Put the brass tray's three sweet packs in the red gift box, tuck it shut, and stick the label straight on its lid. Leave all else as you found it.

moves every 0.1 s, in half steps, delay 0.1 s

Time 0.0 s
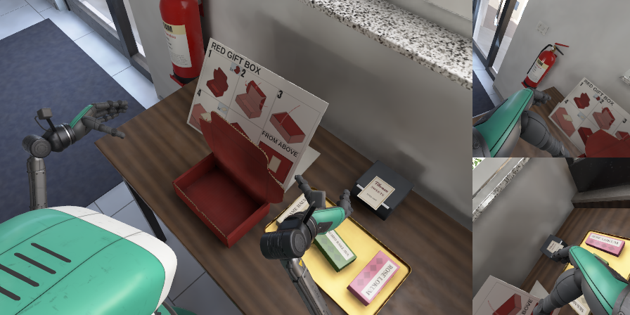C555 R546672352505535593592535482096t515488623i521606624m504606625r487607622l472604602e550704258 L418682416594531511513498401096t515512623i521394624m504394625r487393622l472396602e368726323

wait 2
Ri501500500r500489501l500498501
Ri502500500m501500500r500458494l502476507
Ri502500500m502500500r502437467l506446496
Rm502500500r503450448l507440468
Rl505462455
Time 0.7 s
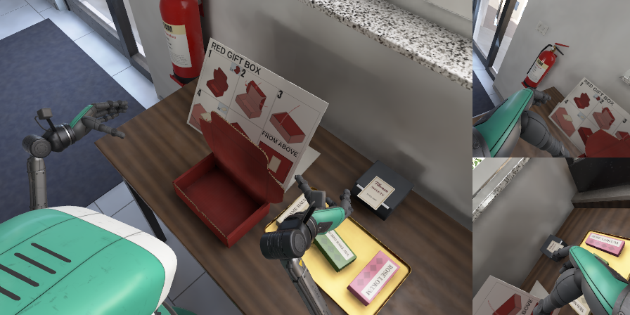C555 R546672352505535593592535482096t515488623i523605624m505606625r488561613l474576609e550704258 L418682416594531511513498401096t515512623i521394624m504394625r487393622l472396602e368726323

Rl501489465
Rl500500486
Rr500501495l500501494
hold
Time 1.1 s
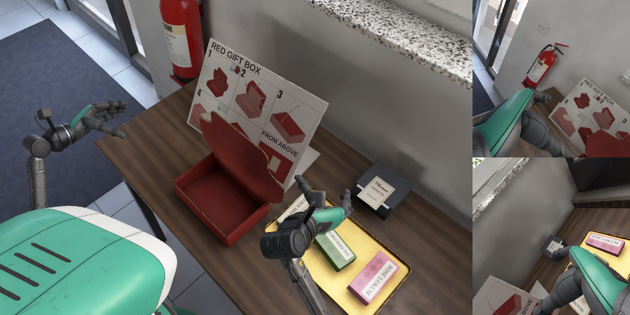C555 R546672352505535593592535482096t515488623i523606624m506606625r490539571l478538563e550704258 L418682416594531511513498401096t515512623i521394624m504394625r487393622l472396602e368726323

Li501500500r500511501l500502501
Li502500500m501500500r500542494l502524507
Li502500500m502500500r502563467l506554496
Lr503550448l507561468
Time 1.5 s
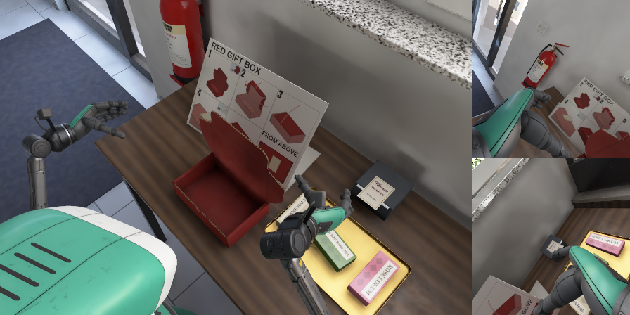C555 R546672352505535593592535482096t515488623i523606624m506606625r490540566l478539560e550704258 L418682416594531511513498401096t515512623i522395624m504394625r487401622l472398603e368726323

Ll505538455
Ll501510465
Ll500500486
Lr500500498l500498495
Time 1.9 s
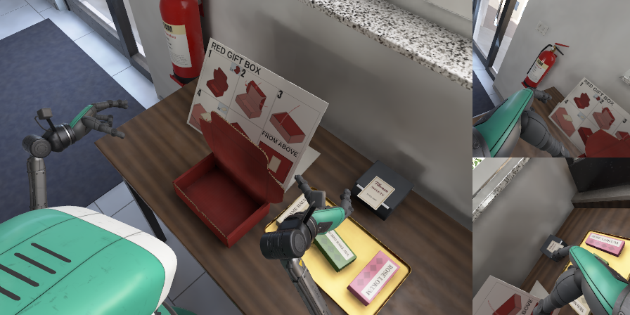C555 R546672352505535593592535482096t515488623i523606624m506606625r490540566l479539560e550704258 L418682416594531511513498401096t515512623i523394624m506394625r490460572l479463570e368726323

R500492500e482514512 L500492500r500499496l500499497
R498474498e450528528 L500476498r500499496e492476498
R498458498502500500500e424526539 L498458498502500500500e486456494
R498448498e412514543 L496448498e486448496
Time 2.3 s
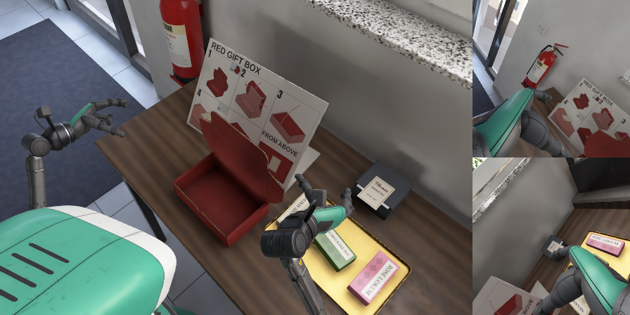C555 R546669351505535593592535482096t515488623i523606624m506606625r490540566l479539560e546707261 L418680416594531511513498401096t515512623i523394624m506394625r490460567l478461560e368724324

R498450498e408504547 L498450498e488448498
R500456500e406496545 L500456500e490450498
R502468504e404494533 L502468502498500500500e492454492
Re402498527 L502484502e494466488
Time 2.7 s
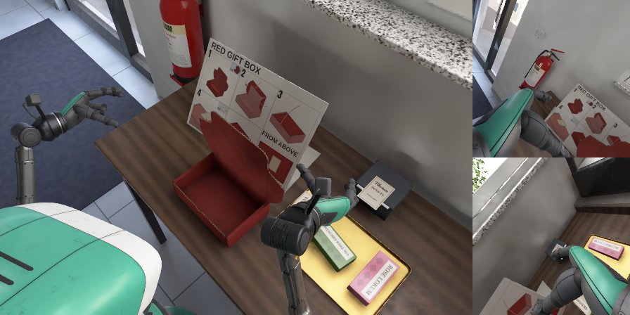C555 R546660351504535594592535482096t515488623i523606624m506606625r490540566l479539560e526708271 L418670415594531512513499401096t515512623i523394624m506394625r490460566l478461560e365712323

Re430504521 L500498502
hold
R502500502
hold
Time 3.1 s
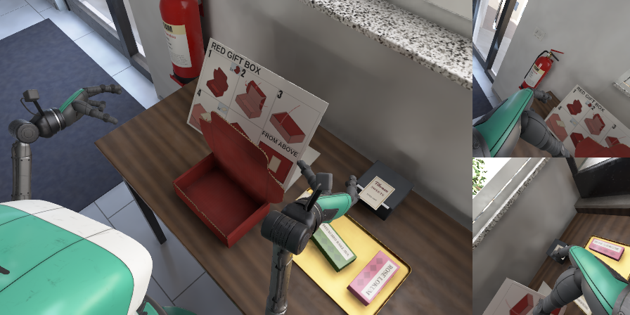C555 R546657351505535593592535482096t515488623i523606624m506606625r490540566l479539560e512708275 L418668416594531511512498401096t515512623i523394624m506394625r490460566l478461560e364708322

R500498500500500500500
R500498498496494494500e520496490
R502498498490482486500t500501500i500499500m500499500e546490474
R506498496482470476500
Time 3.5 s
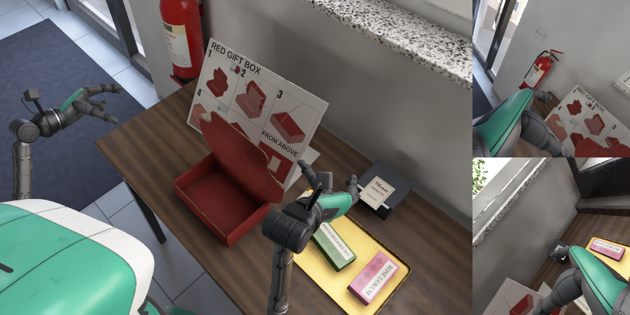C555 R546657352504536593592535482096t515488623i523606624m506606625r490540566l479539560e514708274 L418668416594531511513498401096t515512623i523394624m506394625r490460566l478461560e364708322

R510500494478460470500
R510500496476454466500t500501500m500499500
R508500496476454464500t500502501i501499501m500497500
R506500496476454464500t500501501m500499500
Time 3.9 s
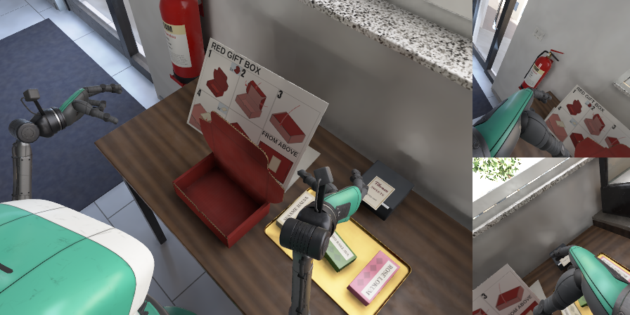C555 R547658351491549587599516502096t515489623i523604624m506605625r490540566l479539560e524706267 L418667416594531511513498401096t515512623i523394624m506394625r490460566l478461560e364708322

R506502496476454464500t500502501i500498501m500498500e550474470
R508504498476452464500t500501500
R508504498476452464500i499500500m500499500
R506504498478454466500i500499500
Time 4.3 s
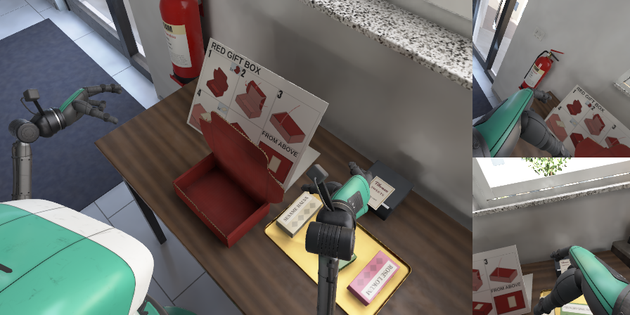C555 R548659350479568570593492535096t515491624i524603625m506603625r490540566l479539560e535700261 L418668416594531511513498401096t515512623i523394624m506394625r490460566l478461560e364708322

R504508496480454466500t500501500i500501500
R504508496480452464500i500499500m500499500
R504510498480450464500
R504512498480450466500i500498500m500498500
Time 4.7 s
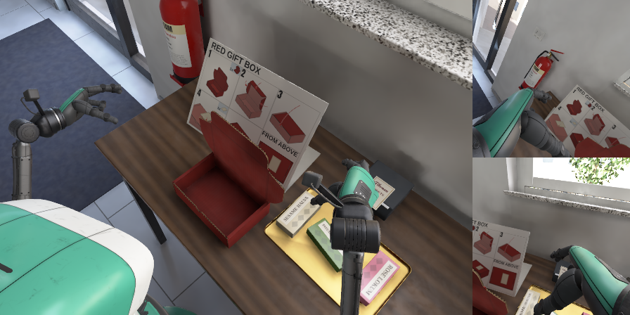C555 R550661348479586546567478571095t515492624i523603625m506603625r490540566l479539560e542694257 L418667416594531511513498401096t515512623i523394624m506394625r490460566l478461560e364708322

R504514496482450468500t500501500m500499500
R504514496482450468500i500499500m500498500
R502516496484448468500t500502500m500499500
R502516496484448470500i500498500m500498500
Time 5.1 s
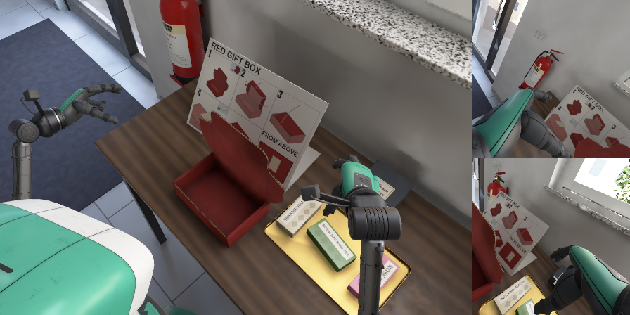C555 R551665347488596526531479593092t515493624i523601625m506601625r490540566l479539560e548688256 L418667416594531511513498401096t515512623i523394624m506394625r490460566l478461560e364708322

R502518496484448470500t500502500i500499500m500499500
R504520494486446472500t500504501i500499500m500498500
R504522494486444474500t500502500m500499500
R504524494488444474500t500504500i500499500m500499500
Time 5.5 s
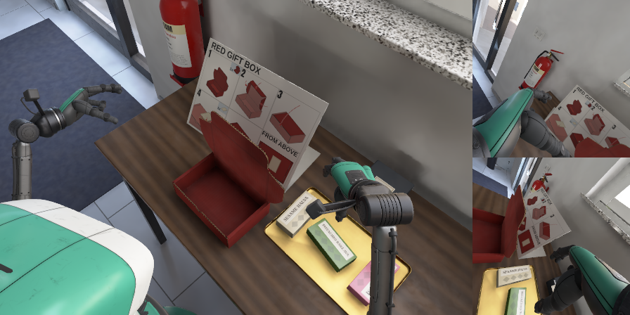C555 R552669345501599513494487599089t515495624i523599625m506599625r490540566l479539560e552682256 L418667416594531511513498401096t515512623i523394624m506394625r490460566l478461560e364708322

R504526492490442476500t499500500
R504526490490440480500t500502500i500499500m500498500
R504528490490440482500t500501500m500499500
R504530492494440484500
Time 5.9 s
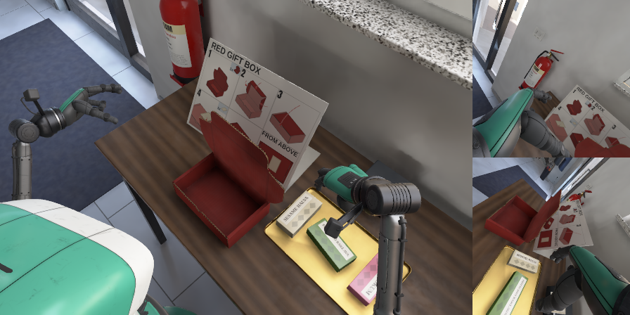C555 R553675343516598507447503585085t515498624i523598625m506598625r490540566l479539560e553679257 L418667416594531511513498401096t515512623i523394624m506394625r490460566l478461560e364708322

R506530490496438488500t500506500i500496500m500497500r500500498l500501499e508484500
R508532490498438492500t500501500i500497500r500500499l500501500e512480494
R508534488500438494500t500504500e512476490
R508536488502438498500t500498500i501498500m500498500r500500501e508482494
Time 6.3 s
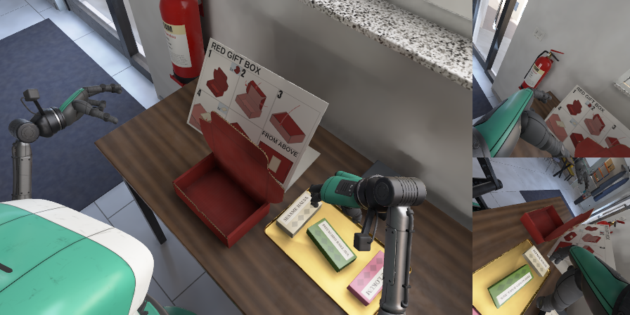C555 R555682342522597512416512552077t515503624i523594625m506595625r490540565l478539559e555676258 L418667416594531511513498401096t515512623i523394624m506394625r490460566l478461560e364708322

R510536488506438500500t500499500i501500500m500499500e508482494
R510538488510438504500t500501500e506488496
R512538488512438508500t500508500i500498500m500497500r500500499l501500499e506488496
R512540488516440512500t500501500r499500500l501499500e504492498
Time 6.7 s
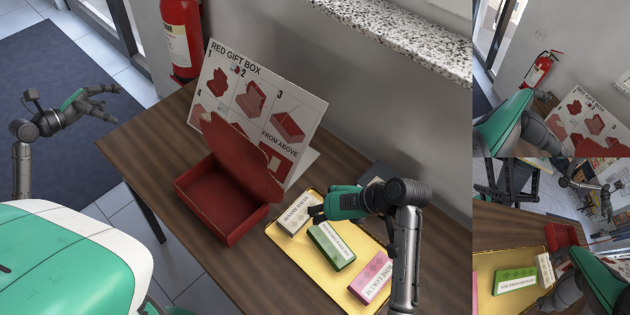C555 R556690339513596525401511509077t515502624i524594625m506594625r490540566l478540560e557672256 L418667416594531511513498401096t515512623i523394624m506394625r490460566l478461560e364708322

R514542488520442516500t500503500r499500500e504494500
R512540488520448518500t500498500i500498500m500498500r500500501e502492502
R510536490520454516500i500499500m500499500e502494506
R508526492518464512500i500498500m500499500e500498508
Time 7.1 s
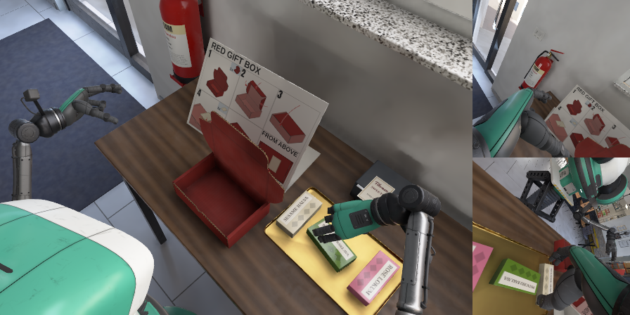C555 R558698337489592538405502468070t515506625i524591625m506591625r490540566l479539560e558671256 L418667416594531511513498401096t515512623i523394624m506394625r490460566l478461560e364708322

R506522494514474510500e500500508
R504512498508486506500e500496506
R502504500502494502500
hold
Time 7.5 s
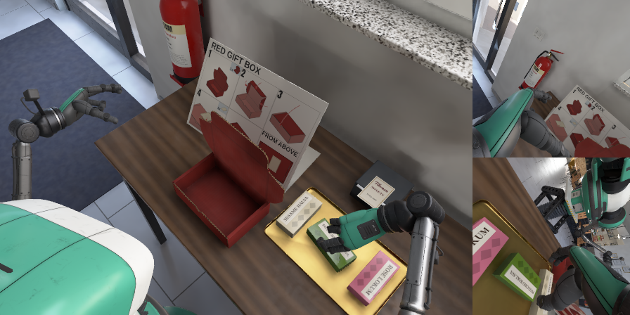C555 R559703336475586544413500450070t515505625i524590625m506590625r490540566l479539560e558670257 L418667416594531511513498401096t515512623i523394624m506394625r490460566l478461560e364708322

R498500500500500500500
hold
R502518500
R506548500500498500500
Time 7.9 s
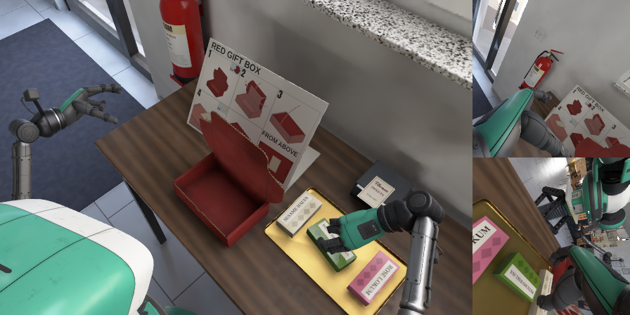C555 R559703336474586544414500449070t515505625i524589625m506590625r490540566l479539560e558670258 L418667416594531511513498401096t515512623i523394624m506394625r490460566l478461560e364708322

R506566502
R504564504
R500554504
R498546504
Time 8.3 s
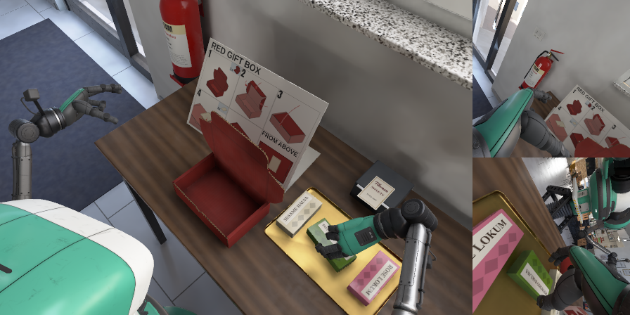C555 R560715337473586544415499448070t515505625i524589625m506590625r490540566l479539560e556673259 L418667416594531511513498401096t515512623i523394624m506394625r490460566l478461560e364708322

R496534504
hold
hold
hold
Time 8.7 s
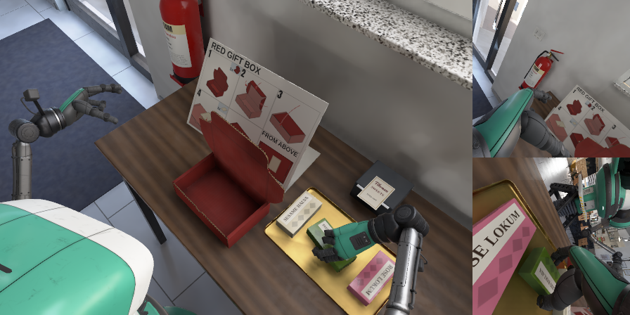C555 R560722338473586544415500448070t515505625i524589625m506590625r490540566l479539560e555676260 L418667416594531511513498401096t515512623i523394624m506394625r490460566l478461560e364708322

Rt500505500i500494500m500494500
Rt500511500i500488500m500488500
Rt500511500i500489500m500488500
Rt500504500i500499500m500499500r500500499
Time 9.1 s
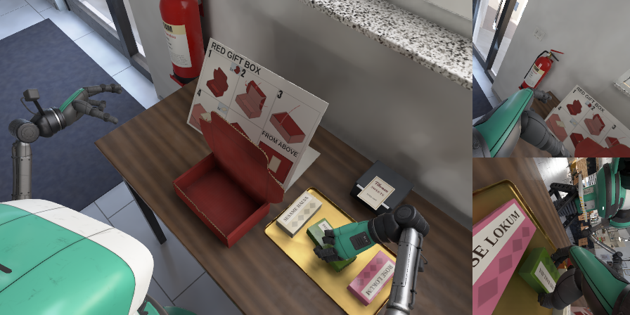C555 R560722338473586544415500448060t515509625i524583626m506584625r490540566l479539560e555676260 L418667416594531511513498401096t515512623i523394624m506394625r490460566l478461560e364708322

Rt501517498i499495499m500496498r500500497l500500498
Rt502529495i499489499m500490497l501500497
Rt502532493i499485498m500486496r500500497
Rt502533492i498481497m500482496r500500497l501501497
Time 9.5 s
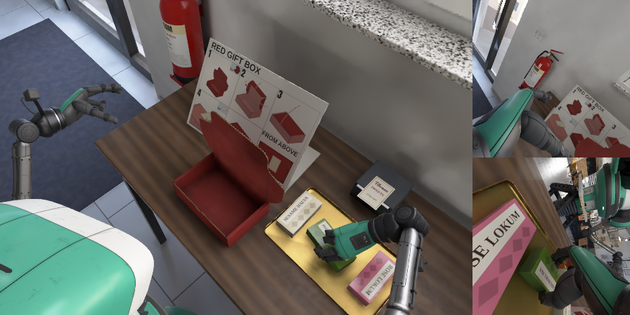C555 R560722338473586544415500448055t515513624i524582625m506582625r490540564l479539558e555676260 L418667416594531511513498401096t515512623i523394624m506394625r490460566l478461560e364708322

Ri498480497r500500497
Rr500500497l500500498
Ri499481497r500500497l500500498
Rt502531494i499483498m500484497l500500498
Rt502528494i499484498m500485497r500501498l500501498 Li500502501
R500476500t501526495i498485498m499486497r500501498l500501498 Lt500498501i500503501m500501500
R500440500t501525496i498486499m499487498 Lt500493502i500506502m500504501r500500498l501500499
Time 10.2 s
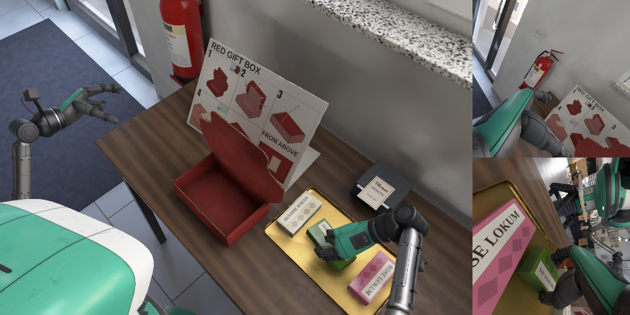C555 R560722338473586544415500448054t515512624i524581625m507582625r490540559l479540553e555676260 L418667416594531511513498401096t515512623i523394624m506394625r490460566l478461560e364708322

R486420492502508500500t501524496i499487499m499488498r499501499l500501499 Lt500496501i500503500m500505500r499500500l501500500
R462422480502520504500t501523497l500501499e515482436 Lt500495501m500501500r499500500
R438440471500530506500t501523496i499488498r500501499e513482412 Lt500488502i500504501m500504500r500500499l500500499
R418460467500536508500t501525496i499487498r500502499e507478398 Lt500497500i501499499r501500500l500501500
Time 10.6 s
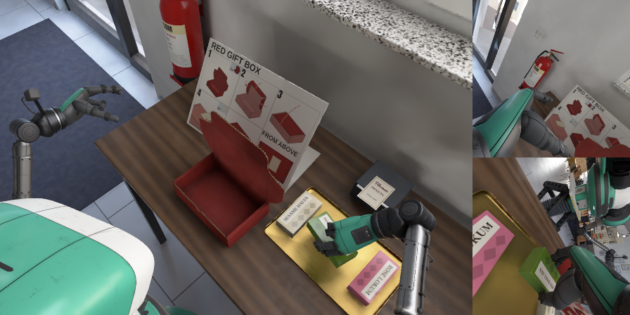C555 R556708336476585546411500454054t515512624i524581626m506581625r490541557l478541551e557672253 L418668416594531511512498401092t515507624i523402627m506398626r490460566l479461560e364708322

R402476471502536510500t501527495m500488497e501470398 Lt500498499i501497498m500504499l500501500
R396482477502536510500t501529494i499486498m500487497e499460410 Li501496498m500504500r500500501l500500501
R394486487502538510500m500486497e497454428 Lt500498499i500502498m500505500
R394488497502538510500e498456448 L500500500t500497500i500500499m500502500
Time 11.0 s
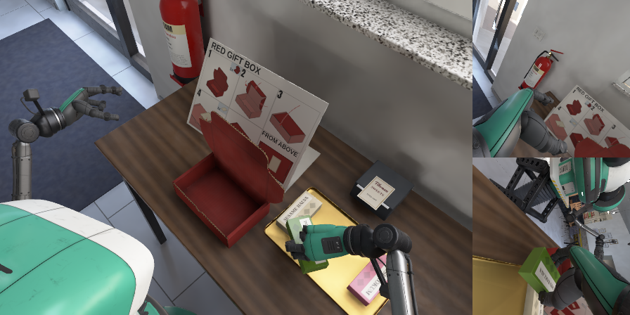C555 R537702331485584552402496479054t515512624i524581625m506581625r490543556l478541551e558666233 L418667416594531511512498401083t515501624i523405627m506402625r490460566l479462560e364708322

R396486511502538510500e498472472 Lt500487501i500499500m500506500r500500498l500499498
R398488521500536510500e500496494 Lt500496500i500496499m501502500r499500500l501500500
R402488533502536508500 Lt500497500i500504499m501505500r500500501
R406488545502538508500t501527495m499487497 Lt500500499i500505499m500505500r500500501
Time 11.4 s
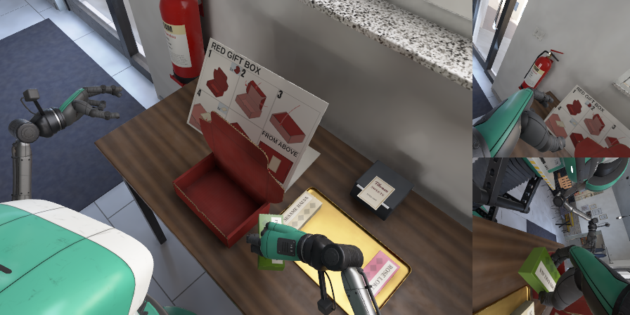C555 R515700332495584555401490507054t515512624i524581625m506581625r490543556l478541551e558661226 L418667416594531511513498401073t515493625i524402627m506408625r490460565l479461559e364708322

R410488555502538508500 Lt500497500i500503498
R415486565504536508500 Lt500497500i500506499m500505500
R421488573504536508500 Lt500495500i500509499m500505500
R429488579504538508500 Li500509500m500505500
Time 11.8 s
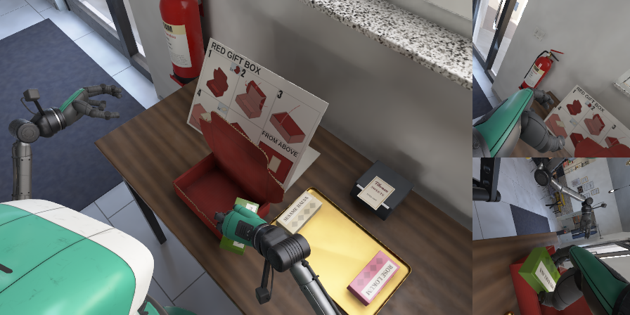C555 R499698342505583555406486530054t515512624i524581625m506581625r490543556l478541551e556673239 L418667416594531511513498401067t515492624i523408626m506413625r490460566l479461560e364708322

R435490585504538508500 Lt500496500m500505500
R441492589504538508500t501526495i499487498m500488497 Lt500499500i500501500m500501500
R447496590502536506500 Lt500490499i500505499m500505499r500500498l500500498
R453502588502534506500 Lt500499500i500503500m500503500r500499500l500500499
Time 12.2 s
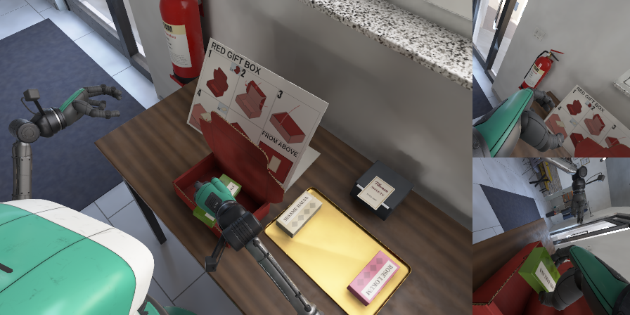C555 R485697359515583553418480554054t515512624i524581625m506581625r490543556l478541551e545690262 L418667416594531511513498401054t515487624i523418626m506419625r490460566l479461560e364708322

R463508576504526504500 Lt500496500i500505500m500505500r500500501
R474512558504516502500 Lt499497500i500504500m500504500r500500501l500500501
R484510536 Li500505500m500504500
R494504514502502500500 Lt500493499m500504499r500500499l500499500
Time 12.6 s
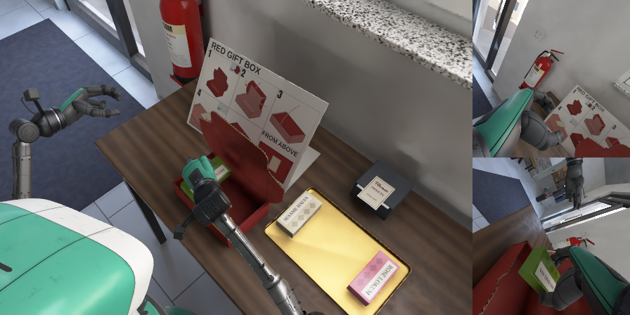C555 R477698376523583550433477570054t515512624i524581625m506581625r490543556l478541551e532696278 L418668416594531511513498401045t515483624i523423625m506423625r490460566l479461559e364708322

R498498502 Lt500499500m500501500r499500500l501500500
Lt501495500i500503500m500503500r500500499
Lt500502501i501500500m500500501r500500501
Li500499500
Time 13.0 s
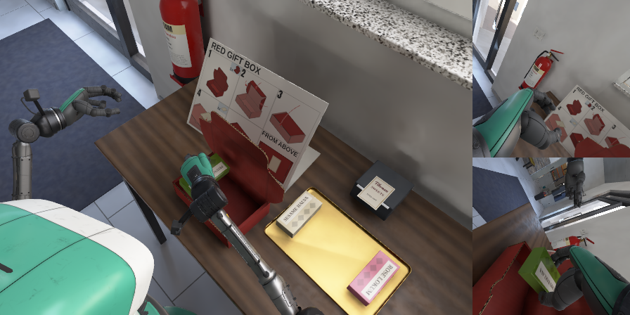C555 R476699379524583550434476571054t515512624i524581625m506581625r490543556l478541551e531696279 L418667416594531511513498401034t515477624i523428625m506428625r490460566l479461559e364708322

R500506502502500502500
R504536514508500508500 Lm500499500
R506566524514502510500
R502578522514502508500
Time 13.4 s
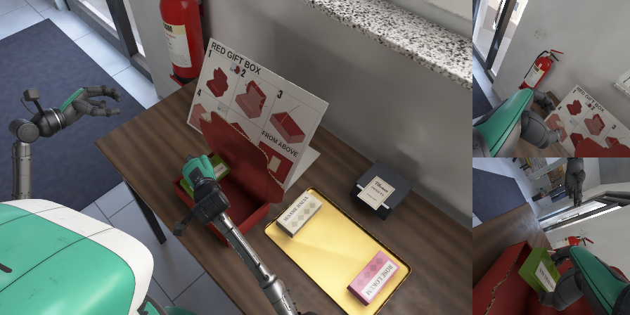C555 R476702381522582552435473571054t515512624i524581625m506581625r490543556l478541551e530698277 L418667416594531511513498401037t515479625i523427625m506427626r490460566l479461560e364708322

R498576512510500506500
R496562506
R498546502t501519497i499491499m500492498
R498522500t500505500i500497500m500497500
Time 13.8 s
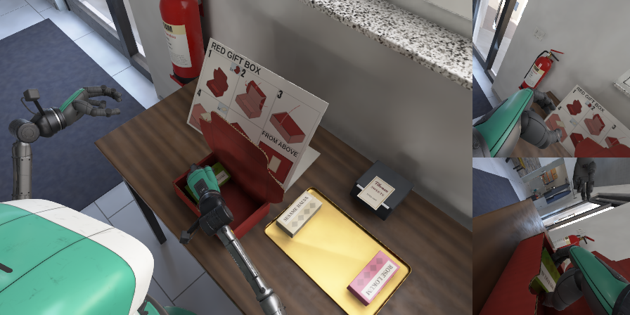C555 R476719384519579558437465569054t515511624i524581625m506581625r490543556l478541551e527703271 L418667416594531511513498401038t515479625i523427625m506427626r490460566l479461560e364708322

Rt500499500i500501500m500501500
R500502500i500501500m500501500
Rt501499500i500502500m500502500
Rt501498500i500502500m500502500
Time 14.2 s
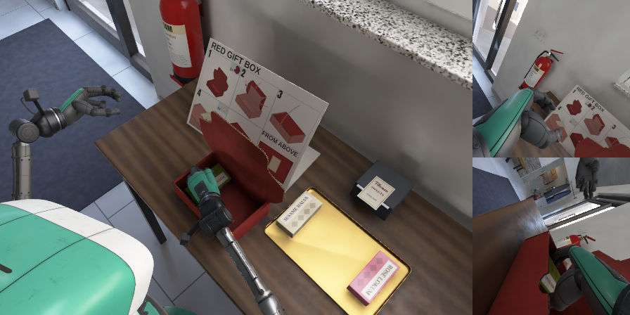C555 R476721384519579558437465569058t515509624i524582625m506583625r490543556l478541551e526704270 L418667416594531511513498401038t515479625i523427625m506427626r490460566l479461560e364708322

Rt500494500i500506500m500506500r500499502l500499501
Rt500494500i500507500m500508500r500498504l500499503
Rt500496500i499504500m500508499r500499503
Rt500499500m500506499r500499506l501499505
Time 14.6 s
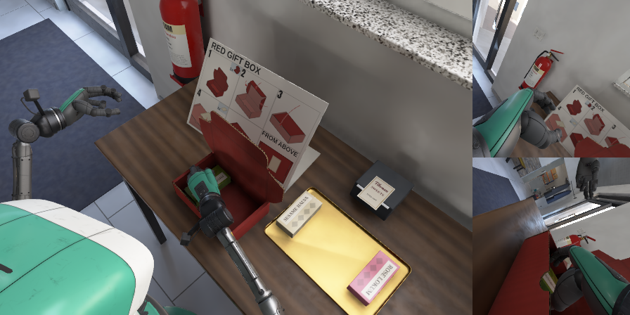C555 R476721384519579558437465569070t515504624i524589625m506589626r490541559l478540553e526704270 L418667416594531511513498401038t515479625i523427625m506427626r490460566l479461560e364708322

hold
Rr500499505l500500503
Rt500501500r500500502l500500502
Rr500500502l500500502
Rm500501501
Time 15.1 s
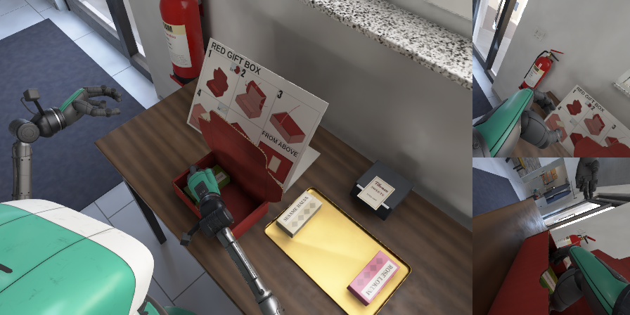C555 R476721384519579558437465569072t515504624i524590625m506592625r490540565l478540557e526704270 L418667416594531511513498401038t515479625i523427625m506427626r490460566l479461560e364708322

R500490498m500500501 Lt500498500i500503500m500503500
R500452492 Lt500495499i500502500m500502499r500500499
R502414486498500500500m500498500 Lt501489498i500504499m500505498r500500497l500500498
R508398478492498502500m500497500 Lt500499500i501500500m500501500r500500499l499500500
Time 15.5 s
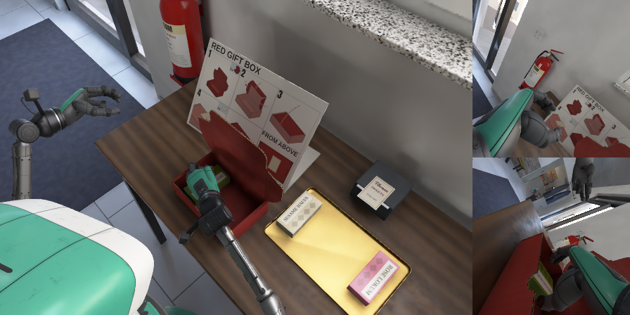C555 R476717384519579558437465569072t515504624i524590625m506593626r490540566l478540559e527703270 L418667416594531511513498401034t515477624i523428625m506428625r490460566l479461560e364708322

R518400472486498504500 Lt500495499i500503500m500503500r500500499l500500499
R528404466480496504500 Lt499504501i500501501m500500501r500500501l500500501
R536408460476494504500 Lt500497500i500501500m500501500
R544414454474494504500 Lt500504501m500499501r500500501
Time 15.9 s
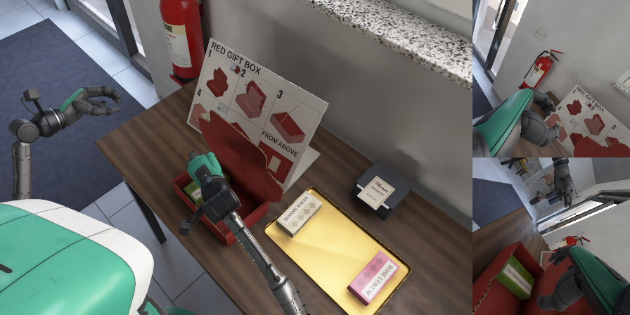C555 R480693376516586549436471571070t515504624i523590625m506590626r490540566l478540559e534695276 L418667416594531511513498401027t515473624i524431625m506431625r490460565l479461559e364708322

R550420452474494504500
R556426450474494504500
R564434447474496504500 Lt500501500
R570442445474496504500
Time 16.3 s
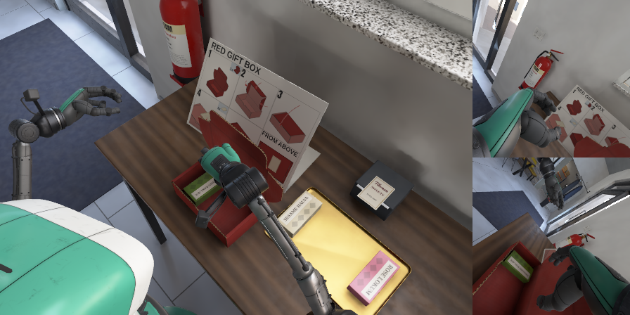C555 R490677365511593534434482573070t515504624i523590625m506590626r490540566l478540559e543685278 L418667416594531511513498401030t515476624i524431625m506430626r490460566l478461559e364708322

R576450445474494506500
R584462447474494506500
R590474451474496504500
R594488453476496504500e522484466
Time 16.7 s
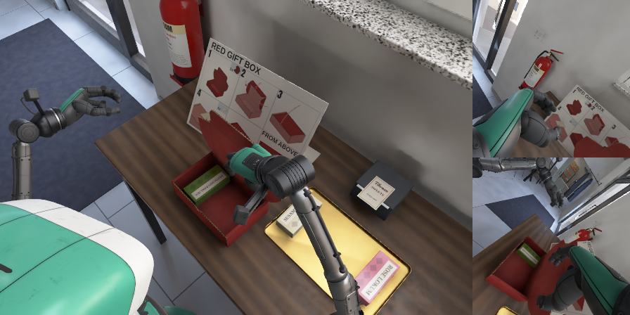C555 R507668353507598517432492572070t515504624i523590625m506590626r490540566l478540559e550677274 L418667416594531511512498401030t515475624i524431625m506430626r490460566l478461559e364708322

R598502455480496504500
R598518461486498504500
R596530469490500502500
R592546477
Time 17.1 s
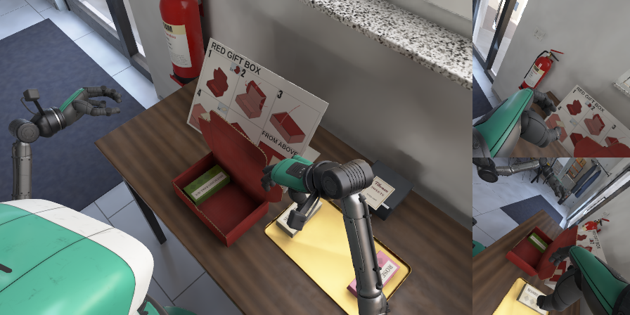C555 R527669344503600505430499571070t515504624i523590625m506590626r490540566l478540559e554675265 L418667416594531511512498401030t515475624i524431625m506430626r490460566l478461559e364708322

R586558485
R578568499
R564576513
R544584530
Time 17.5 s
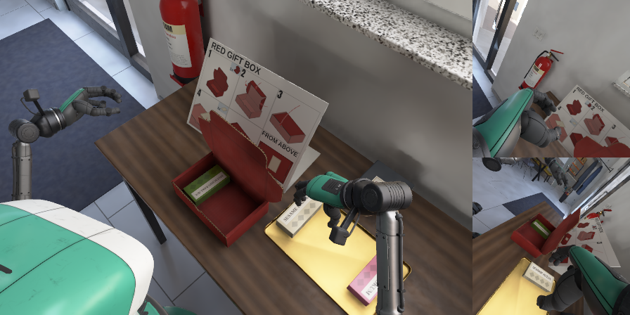C555 R545682342503600504430500572070t515504624i523590625m506590626r490540566l478540559e555676255 L418667416594531511513498401030t515475624i524431625m506430626r490460566l478461559e364708322

R524586546
R498578558
R479568560
R472552550
